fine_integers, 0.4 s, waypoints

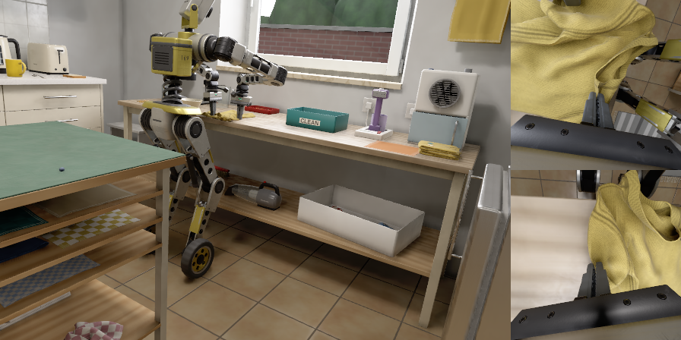R 380 -80 796, 0 4 -100, -31 95 4, 3. L 308 55 801, 1 -10 -99, -100 -5 0, 2. Base. Camera -1353 -1382 1121, 80 54 -28, 58 -81 8
38035,-8003,79576,-4949,30970,572,345,30842,5527,80113,22283,-21097,1161,237,0,0,0

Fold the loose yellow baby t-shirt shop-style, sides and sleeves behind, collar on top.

37924,-7791,79372,-4955,31013,563,565,30506,5478,80116,22278,-21095,1161,0,-18,1,0
